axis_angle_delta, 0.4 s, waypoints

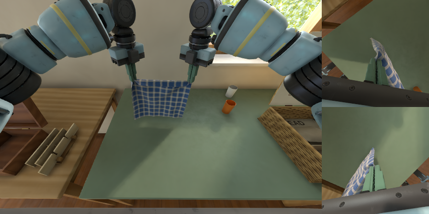R 588 -125 299, -1 0 -100, -70 -71 1, 2. L 592 117 302, 0 1 -100, 72 -70 0, 2. Base. Head 0 45. Camera 189 0 529, 71 0 -70, 0 -100 0

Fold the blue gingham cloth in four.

right position: 0.0 0.0 0.0; rotation: 0.03 -0.25 0.97 0.3; gripper: 0.1
left position: 0.0 0.0 0.0; rotation: 1.00 0.08 0.06 0.1; gripper: 0.4
base: 0.0 0.1 0.0
head: 0.2 -0.1
